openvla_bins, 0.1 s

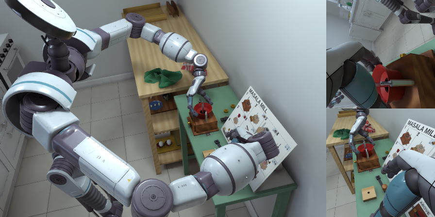R 276 167 1207, -44 55 71, 36 -62 70, 119, tips 21 -14 152, 30 130 154, 6 130 154. L 217 -4 1541, 48 87 12, 75 -48 46, 107, tips 22 6 154, 34 -122 155, 9 -121 155. Base. Camera 1111, -11 -77 -63

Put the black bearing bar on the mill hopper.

128 128 128 128 128 128 255 128 128 128 128 128 128 128 128 128 125 122 127 128 128 128 228 128 128 128 128 128 128 128 128 128 128 128 128
